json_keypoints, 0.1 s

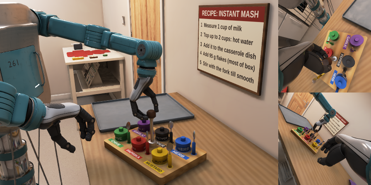R 476 -302 233, 18 30 -94, 47 81 34, 28, tips 15 26 125, 24 68 125, 6 69 125. L 576 56 166, 45 13 -88, 80 39 46, 30, tips 15 -25 124, 24 -70 125, 6 -70 125. Base. Camera 762 -817 530, -24 92 -31, 97 23 -5
{"right": {"points": [454.8, -337.4, 345.5, 464.7, -321.2, 224.6, 487.1, -282.5, 241.0], "thumb": [15.1, 25.5, 124.6], "index": [24.3, 67.7, 124.9], "middle": [5.9, 68.8, 125.2]}, "left": {"points": [522.5, 40.1, 271.8, 596.2, 65.4, 177.3, 556.7, 46.2, 154.3], "thumb": [15.0, -25.5, 124.0], "index": [24.1, -70.3, 125.3], "middle": [5.9, -69.9, 125.0]}, "base": [0.0, 0.0, 0.000]}

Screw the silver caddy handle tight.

{"right": {"points": [455.0, -337.1, 345.5, 464.8, -320.9, 224.6, 487.2, -282.2, 241.0], "thumb": [14.9, 25.4, 124.6]}, "left": {"points": [521.6, 70.1, 271.5, 592.5, 56.6, 174.0, 561.8, 58.6, 157.6], "thumb": [14.9, -39.4, 120.2], "index": [23.0, -62.4, 124.1], "middle": [6.0, -62.4, 123.0]}, "base": [0.2, 0.0, 0.000]}
